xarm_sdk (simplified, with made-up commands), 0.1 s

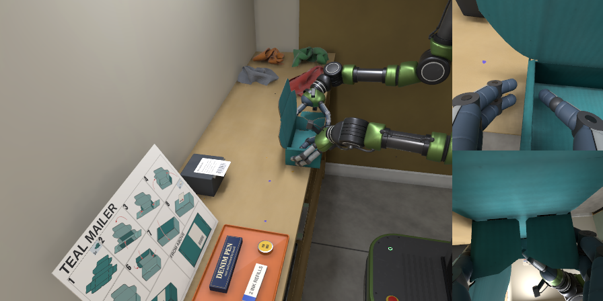R 518 -102 900, -5 84 -54, -100 -6 0, 114, tips 0 -73 145, 12 58 147, -12 58 149. L 537 101 902, 75 3 -66, 3 -100 -2, 29, tips 0 24 145, 12 -23 147, -12 -22 147. Base. Camera 388 1133 1674, 30 -76 -58, -95 -30 -10
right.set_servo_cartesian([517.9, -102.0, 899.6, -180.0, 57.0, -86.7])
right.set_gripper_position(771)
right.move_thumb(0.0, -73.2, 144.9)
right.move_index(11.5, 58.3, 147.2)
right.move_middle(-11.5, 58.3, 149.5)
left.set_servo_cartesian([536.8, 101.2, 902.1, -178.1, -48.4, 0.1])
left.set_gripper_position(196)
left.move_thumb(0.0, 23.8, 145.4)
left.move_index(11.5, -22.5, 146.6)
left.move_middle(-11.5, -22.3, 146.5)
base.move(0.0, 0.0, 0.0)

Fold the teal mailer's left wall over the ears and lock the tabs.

right.set_servo_cartesian([517.8, -102.0, 899.6, -179.9, 56.8, -86.5])
right.set_gripper_position(673)
right.move_thumb(0.0, -43.4, 151.9)
right.move_index(11.5, 14.4, 143.1)
right.move_middle(-11.5, 31.6, 151.4)
left.set_servo_cartesian([554.5, 100.5, 905.0, -177.9, -52.2, -1.1])
left.move_thumb(0.0, 23.5, 145.3)
left.move_index(11.5, -22.0, 145.9)
left.move_middle(-11.5, -22.5, 146.5)
base.move(0.1, 0.0, 0.0)
